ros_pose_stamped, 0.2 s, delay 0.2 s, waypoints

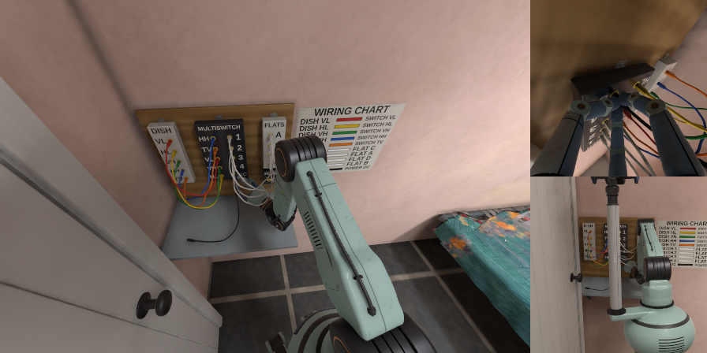R 594 50 1007, 86 42 28, -49 84 24, 2, tips 0 -6 143, 10 3 146, -10 3 146. Base. Head -25 43. Camera 46 175 1544, 66 -31 -69, -42 -91 0
pose: {position: {x: 0.5938, y: 0.0499, z: 1.0069}, orientation: {x: -0.060, y: 0.597, z: 0.279, w: 0.750}}
gripper: {position: 0.0018}
thumb: {thumb_x: 0.0000, thumb_y: -0.0060, thumb_z: 0.1434}
index: {index_x: 0.0100, index_y: 0.0028, index_z: 0.1459}
middle: {middle_x: -0.0100, middle_y: 0.0029, middle_z: 0.1457}
base: {forward: 0.0000, left: 0.0000, turn_left: 0.000}
head: {pan: -0.434, tilt: 0.759}

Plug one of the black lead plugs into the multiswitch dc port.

pose: {position: {x: 0.5932, y: 0.0503, z: 1.0069}, orientation: {x: -0.060, y: 0.597, z: 0.279, w: 0.750}}
gripper: {position: 0.0145}
thumb: {thumb_x: 0.0000, thumb_y: -0.0150, thumb_z: 0.1465}
index: {index_x: 0.0131, index_y: 0.0079, index_z: 0.1471}
middle: {middle_x: -0.0132, middle_y: 0.0075, middle_z: 0.1469}
base: {forward: -0.0001, left: 0.0000, turn_left: 0.000}
